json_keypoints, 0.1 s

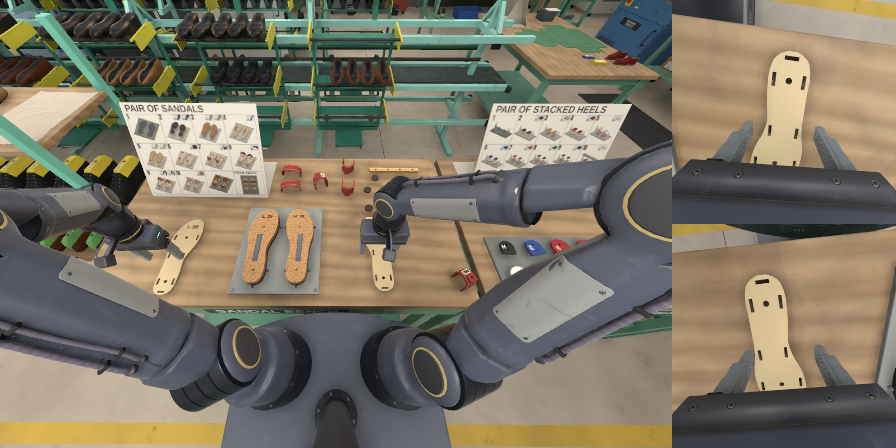R 332 -116 64, 0 1 -100, 1 100 1, 76. L 319 483 58, 0 -1 -100, -3 100 -1, 76. Base. Head 0 56. Camera 43 1 626, 56 0 -83, 0 -100 0
{"right": {"points": [332.2, -116.7, 184.4, 332.1, -163.4, 64.0, 332.8, -67.8, 64.8]}, "left": {"points": [318.8, 483.3, 178.3, 317.1, 530.9, 58.1, 320.1, 434.4, 58.6]}, "base": [0.0, 0.0, 0.000], "head": [0.000, 0.978]}

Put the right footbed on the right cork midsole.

{"right": {"points": [330.8, -132.2, 180.6, 330.6, -179.6, 60.4, 331.3, -83.9, 60.7]}, "left": {"points": [318.9, 483.5, 178.2, 317.2, 531.1, 57.9, 320.2, 434.7, 58.4]}, "base": [0.2, -0.3, 0.000]}
